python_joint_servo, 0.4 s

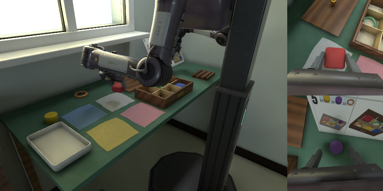R joints -9 27 24 99 -84 -54 59, 404 -393 102, 25 5 -97, 17 -99 0, 75. L joints -3 19 3 97 -83 -38 11, 406 147 93, 16 -54 -82, -96 -28 0, 57. Torso joints 810. Base. Camera -225 786 482, 53 -72 -45, -81 -59 0
right.servo_j([-0.156, 0.474, 0.414, 1.722, -1.462, -0.947, 1.022])
right.gripper.move(0.075)
left.servo_j([-0.060, 0.327, 0.054, 1.698, -1.454, -0.656, 0.191])
left.gripper.move(0.057)
torso.move(0.810)
base.move(0.000, 0.000, 0.000)

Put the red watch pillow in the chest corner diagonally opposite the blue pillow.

right.servo_j([-0.157, 0.473, 0.414, 1.720, -1.458, -0.947, 1.019])
left.servo_j([-0.041, 0.472, -0.228, 1.824, -1.408, -0.546, 0.262])
left.gripper.move(0.053)
